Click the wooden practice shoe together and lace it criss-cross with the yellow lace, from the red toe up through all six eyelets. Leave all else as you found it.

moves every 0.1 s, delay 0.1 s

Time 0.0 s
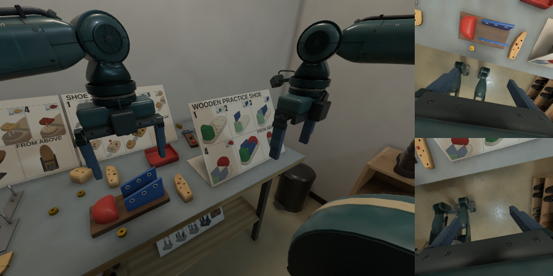C528 R551552329500600499583500556110e607500280 L465550313500600500583500556110e417508255 E466528

hold
E508501
E528502
E558505
E590507
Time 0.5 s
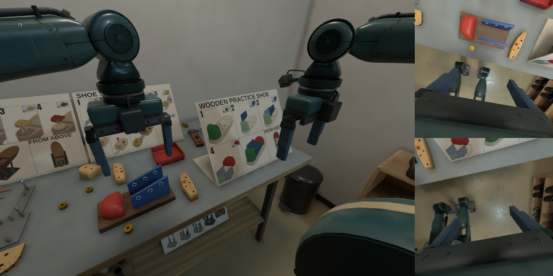C529 R557552326500600499586500551110e611500273 L471550315500600500586500550110e420508261 E470529

E619509
E640511
E651512
E652512
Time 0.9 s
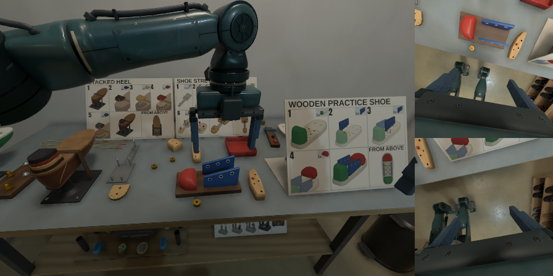C531 R600551286500600499600500502110e621499213 L520549319500600500600500501110e448507297 E499531

E643511
E624510
E596508
E562505
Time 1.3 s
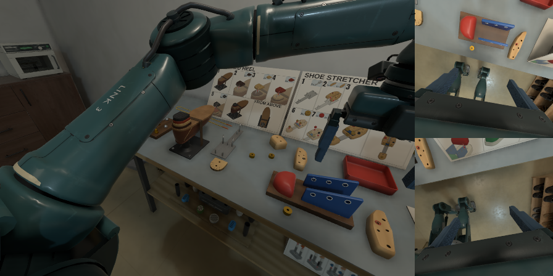C534 R618550219499600499583500444110e594498148 L571548292500600500583500444110e499506315 E534534

hold
hold
hold
hold
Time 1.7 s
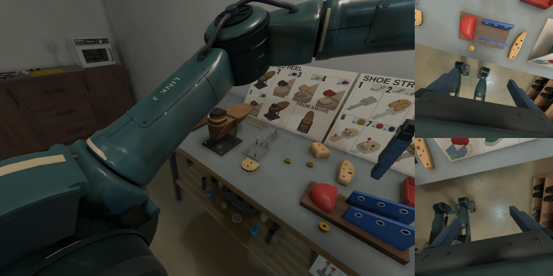C535 R615550201499600500573500432110e580498135 L580548281500600500573500432110e514505314 E543534

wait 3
R500498500 L500498500
R500494500e500494500 L500494500e500494500
R500488500e500487500 L500488500e500487500
R500483500e500482500 L500483500e500482500
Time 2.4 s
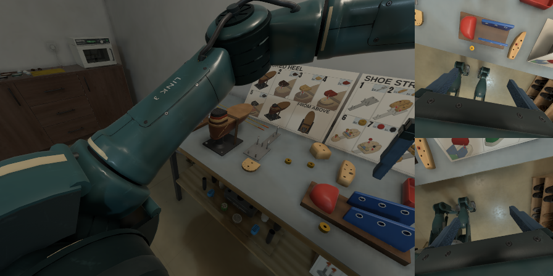C535 R615549201499600500573500432110e580498134 L580547281500600500573500432110e514505314 E543534

R500478500e500480500 L500478500e500480500
R500473500e499478501 L500473500e500477499
R500476500e499478500 L500476500e500478499
R500480500e500480500 L500479500e500479500
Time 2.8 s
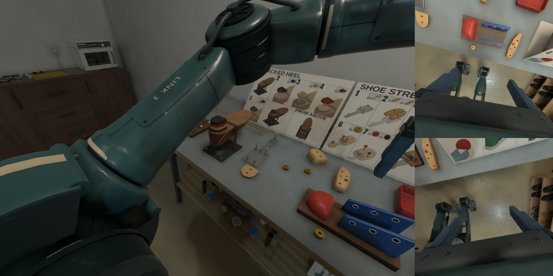C535 R615548201499600500573500432110e580497135 L580546281500600500573500432110e514505314 E543534

R500480500e500480500 L500481500e500480500
R500481500e500480500 L500481500e500480500
R500481500e500480500 L500481500e500480500
R500480500e500480500 L500480500e500480500
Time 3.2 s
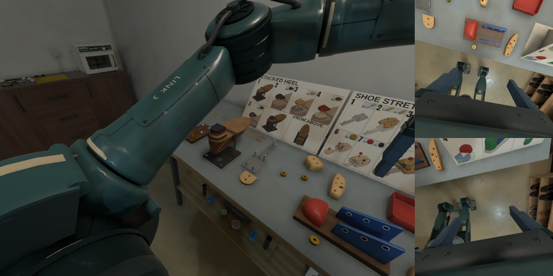C535 R615548201499600500573500432110e580497135 L580546281500600500573500432110e514505314 E543534

R500479500e500480500 L500479500e500480500
R500481500e500480500 L500480500e500481501
R500480500e500480500 L500480500e500480500
R500480500e500480500 L500481500e500480500
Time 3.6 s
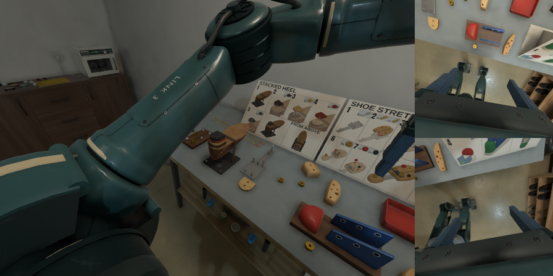C535 R615548201499600500573500432110e580497135 L581546281500600500573500432110e514505314 E543534

R500480500e500480500 L500481500e500480500
R500480500e500480500 L500480500e500480500
R500481500e500480500 L500480500e500480500
R500482500e501481500 L500482500e500481501
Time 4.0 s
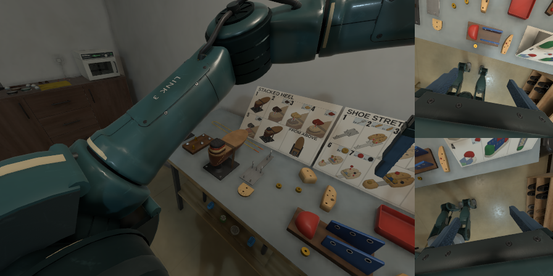C535 R615548201499600500573500432110e580497135 L580546281500600500573500432110e514505314 E543534

R500486500e501482499 L500486500e500482502
R500492500e501488499 L500492500e500488502
L500497500
hold
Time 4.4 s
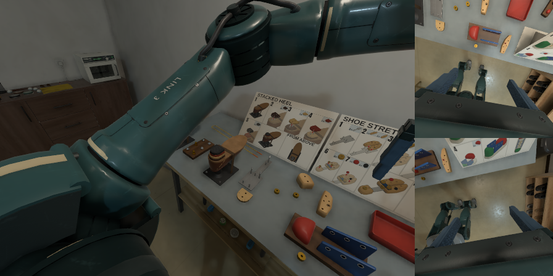C535 R615550201499600499573500432110e580498134 L580548281500600500573500432110e514506314 E543534

hold
hold
R500499500
B500500499
L500500500 B502498493
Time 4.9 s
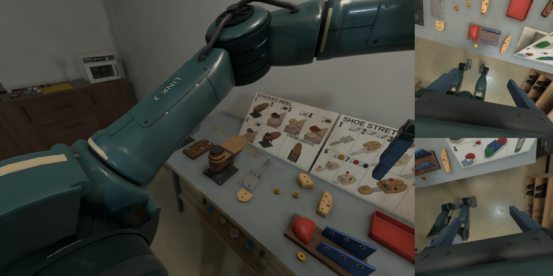C535 R615550201499600500573500432110e580498134 L580548281500600500573500432110e514505314 E543534

B506494484
B510490475
B513487466
B515484457
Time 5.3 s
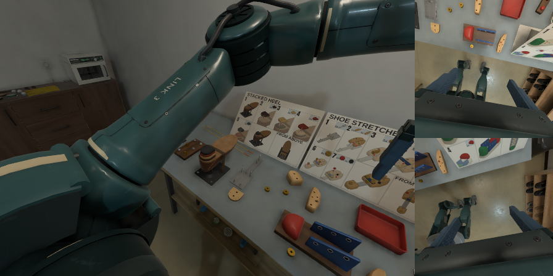C535 R615550201499600500573500432110e580498135 L580548281500600500573500432110e512505314 E543534

B517481449
B520478442
B522475436
B524473431
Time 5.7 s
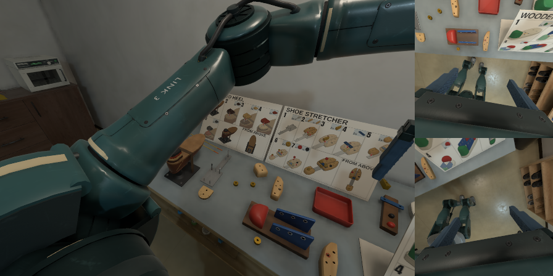C535 R615549201499600500573500432110e581498136 L581548281500600500573500432110e510505314 E543534

B525472426
B526471423
B527470421
B528469420
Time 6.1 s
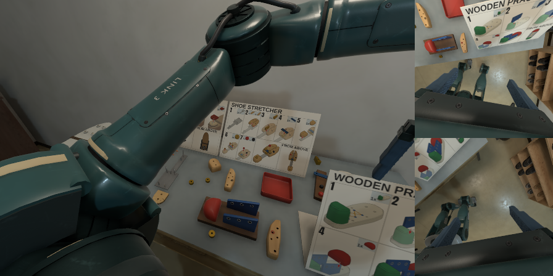C535 R615550201499600500573500432110e581498137 L580548281500600500573500432110e509505314 E543534

B527469420
B527469420
B526470423
B525472426
